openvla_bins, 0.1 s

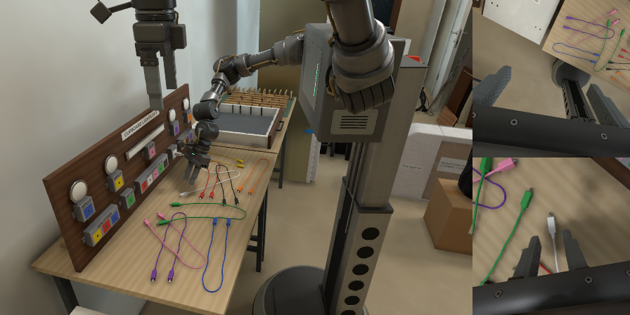R -188 88 1248, -36 92 17, -63 -38 68, 32. L -130 -119 566, 0 87 49, 2 -49 87, 110. Base. Camera 1572, 0 -87 -49

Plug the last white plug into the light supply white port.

125 136 130 129 133 127 74 128 128 128 128 128 128 255 128 128 128
